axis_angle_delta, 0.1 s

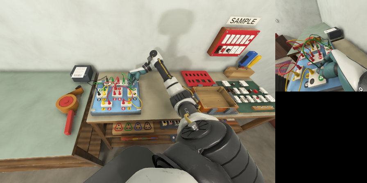R 474 -324 82, -42 67 -61, 86 51 -3, 0, tips 17 37 125, 16 53 125, 7 44 66, -10 42 59, -22 40 53. Base. Head -38 46. Camera 95 -55 578, 48 -42 -77, -61 -79 5

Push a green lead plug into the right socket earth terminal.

position: 0.1 0.0 0.0; rotation: -0.52 -0.59 -0.62 0.1; thumb: -0.1 -0.2 -0.1; index: -0.1 0.6 0.0; middle: -0.1 0.0 0.5; ring: 0.0 -0.1 0.5; little: 0.1 0.0 0.4
